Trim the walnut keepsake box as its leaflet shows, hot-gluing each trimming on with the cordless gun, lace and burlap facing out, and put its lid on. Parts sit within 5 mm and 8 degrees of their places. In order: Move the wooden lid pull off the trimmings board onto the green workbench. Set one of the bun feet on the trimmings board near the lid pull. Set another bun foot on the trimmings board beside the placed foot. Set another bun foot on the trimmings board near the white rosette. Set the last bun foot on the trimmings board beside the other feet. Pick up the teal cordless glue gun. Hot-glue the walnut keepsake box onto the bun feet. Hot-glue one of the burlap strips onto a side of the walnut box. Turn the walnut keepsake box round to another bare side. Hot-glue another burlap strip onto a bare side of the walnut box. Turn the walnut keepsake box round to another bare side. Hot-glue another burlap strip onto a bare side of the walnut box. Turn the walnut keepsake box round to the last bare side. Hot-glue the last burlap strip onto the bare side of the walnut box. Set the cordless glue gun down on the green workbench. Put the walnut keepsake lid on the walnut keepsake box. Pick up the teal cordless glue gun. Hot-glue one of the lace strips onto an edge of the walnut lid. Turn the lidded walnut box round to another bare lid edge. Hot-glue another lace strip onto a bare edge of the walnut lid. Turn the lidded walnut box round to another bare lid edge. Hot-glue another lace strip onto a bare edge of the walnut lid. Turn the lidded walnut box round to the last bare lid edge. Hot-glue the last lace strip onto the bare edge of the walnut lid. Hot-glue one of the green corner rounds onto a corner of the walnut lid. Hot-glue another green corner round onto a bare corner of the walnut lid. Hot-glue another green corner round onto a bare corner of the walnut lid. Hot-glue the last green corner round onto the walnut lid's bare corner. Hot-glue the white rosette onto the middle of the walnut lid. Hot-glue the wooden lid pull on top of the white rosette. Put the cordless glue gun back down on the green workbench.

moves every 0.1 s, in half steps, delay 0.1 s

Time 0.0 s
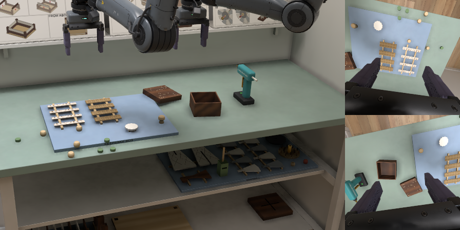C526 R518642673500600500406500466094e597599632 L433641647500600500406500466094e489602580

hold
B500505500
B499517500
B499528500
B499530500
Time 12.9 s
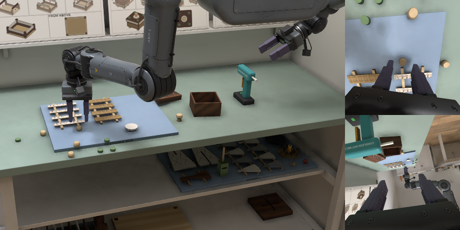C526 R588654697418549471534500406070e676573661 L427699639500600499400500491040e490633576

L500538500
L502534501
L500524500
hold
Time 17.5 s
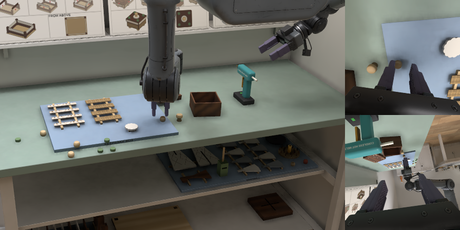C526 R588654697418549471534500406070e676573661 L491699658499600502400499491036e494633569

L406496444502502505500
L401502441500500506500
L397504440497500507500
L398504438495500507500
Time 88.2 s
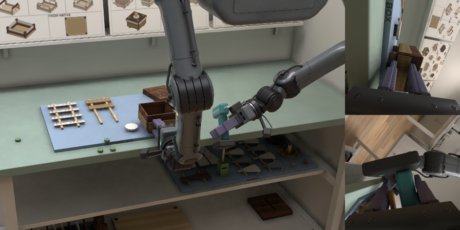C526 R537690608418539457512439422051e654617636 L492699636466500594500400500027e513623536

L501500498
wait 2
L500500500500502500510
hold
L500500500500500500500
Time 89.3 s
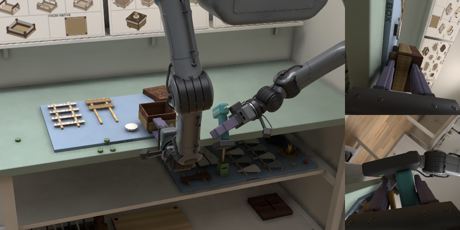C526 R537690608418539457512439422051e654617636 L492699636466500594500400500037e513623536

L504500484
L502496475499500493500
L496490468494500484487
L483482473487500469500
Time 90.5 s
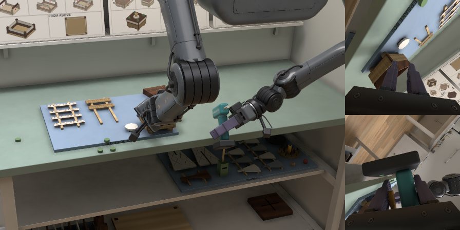C526 R537690608418538457512439422051e655617636 L481687629481559579429436530024e513607513

L490484518459478459500
L492486518457474463500
L496490520458470465500
L499494523458464470500
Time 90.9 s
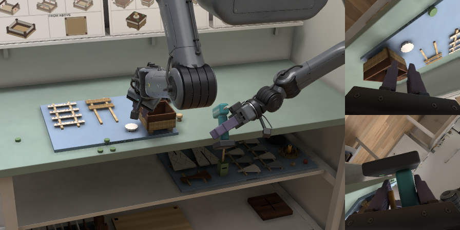C526 R537690608418539457512439422051e654617636 L479684633490584554409471529024e513616523

L502498527459460474500
L507500529460458477500
L507502529463454480500
L506504526465452485500
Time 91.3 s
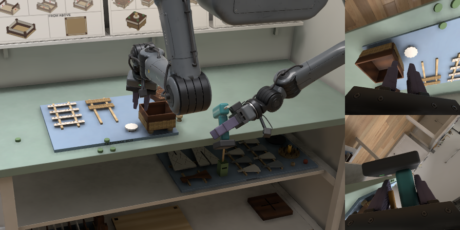C526 R538690608418539457512439422051e655617636 L479683639496597525400495504024e503627541

L506506526468452489500
L508504523475458492500
L508504516483468495500
L503504508491484496500
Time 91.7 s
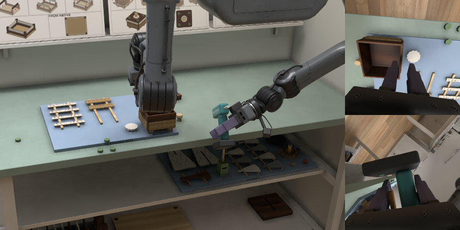C526 R537690608418539457512439422051e655617636 L481684645499600503404500470024e490632555

hold
L501500498500500500500
L501500498
hold
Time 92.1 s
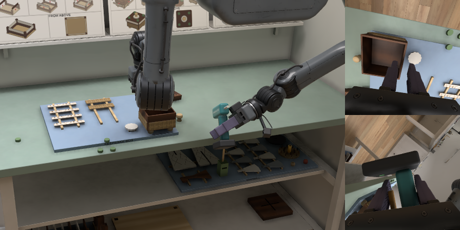C526 R537690608418539457512439422051e654617636 L481684645500600500406500466024e491632556

hold
L502508501
L502518501
L500530500
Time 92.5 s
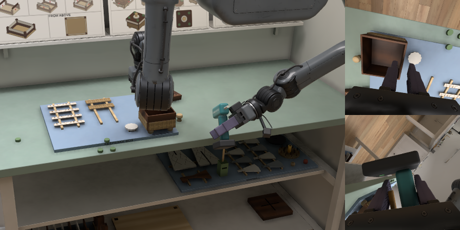C526 R537690608418539457512439422051e654617636 L481685645500600500406500466024e491632556

L500536500
L503532499
L500522500500500500476
L498510499
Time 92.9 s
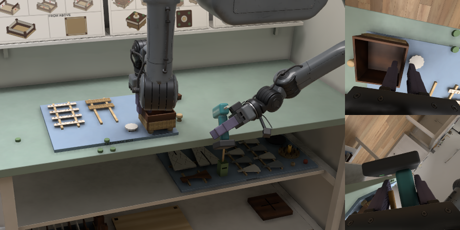C526 R537690608418539457512439422051e654617636 L481692645500600500406500466024e494632557

hold
L500500500
hold
hold
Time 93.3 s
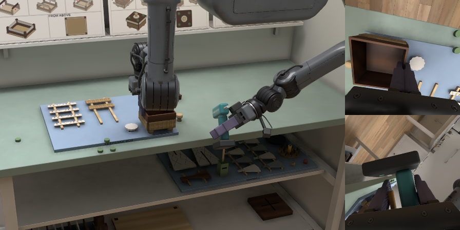C526 R537690608418539457512439422051e654617636 L481693645500600500406500466003e494632557

hold
L499498502500502500500
L500496504500508500500
L497494512500524500500
L497496518500542500500
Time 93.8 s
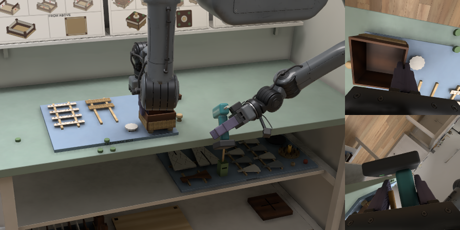C526 R537690608418539457512439422051e654617636 L481693646500600500404500472003e494632558

L498498525500556500500
L501498529500566500500
L502498531501570498500
L506498528501572498500
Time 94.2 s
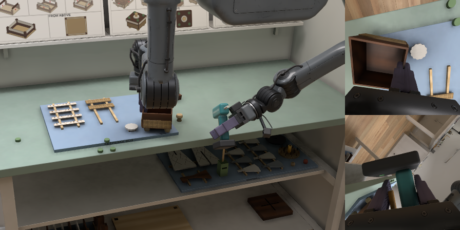C526 R537690608418539457512439422051e655617636 L481692652500600500401500516003e495633563

L510498528500572500500
L515500526502570501500
L518500525500570500500
L519500521500570500500
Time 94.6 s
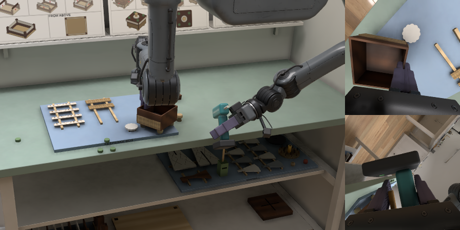C526 R537690608418539457512439422051e654617636 L483692657500600500424500565003e495633568

L519500517501564498500
L519502512501554498500
L514504508500536500500
L507504505500518500515
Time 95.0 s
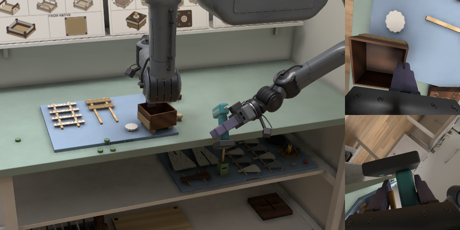C526 R537690608418539457512439422051e655617636 L487693661500600500461500592003e495633572

L502504501500506500500
hold
L500500500500500500500
hold
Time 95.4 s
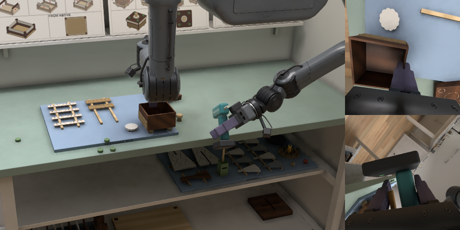C526 R537690608418539457512439422051e654617636 L488693661500600500466500594007e495633572

L500500500
hold
hold
R483502499501500498507 L500492500
R462506497 L498480499
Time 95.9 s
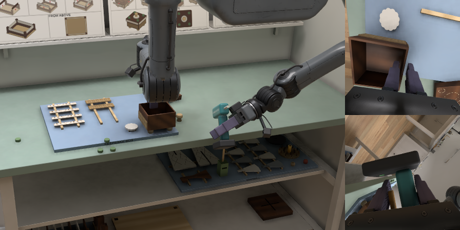C526 R537690608418539457512439422051e653617636 L488693661500600500466500594018e495633572

R431512493 L490466502
R406516491e420540504 L478460506499502502521
R391518491500498500500 L447470517500504504500
R386520494 L419486527500506506500
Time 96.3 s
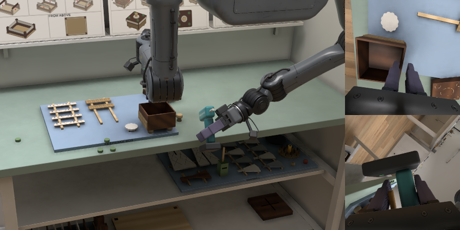C526 R520694606419539457512439422051e637625636 L484686662499600500467499594018e496633574

R385520491 L402502533499506502500
R387520490 L394514536
R405516493 L394522540502500496500
R426512495 L396526541500498494500
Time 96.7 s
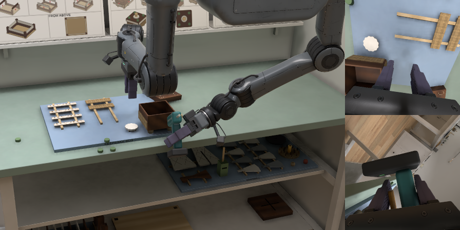C526 R495698604419539456513439422051e614631634 L462687670499600500470500595039e489632586

R458508498 L402534544500496496500
R483502499 L407538541500494500500
L425532534
L447524523500496504500
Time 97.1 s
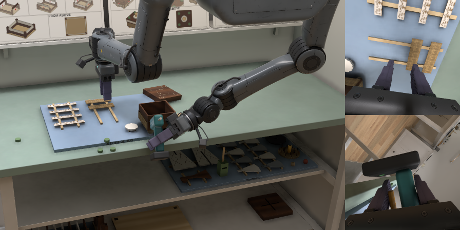C526 R487700603419539456513439422051e607631633 L441695679502600500467501594039e476627600

L471514512
hold
hold
L500500500
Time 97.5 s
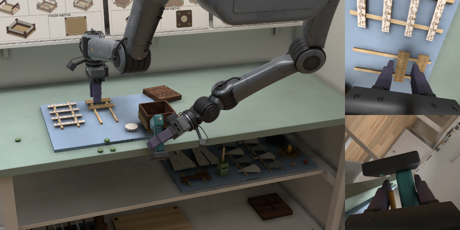C526 R487700603419539456513439422051e607631633 L436697681500600500466500594039e473625601

R500500500500500500490 L500502500
R499502502 L500508500
R500502504 L500516500
R500502506500500500490 L500528500
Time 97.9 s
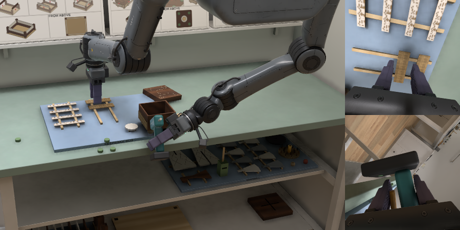C526 R487700604419539456513439422048e607631633 L436699681500600500466500594039e473625602

R500502506500500500490 L500536500
R501500503500500500490 L501530498
R506500502500500500490 L498518499500500500461
R513500505500500500490 L500510500
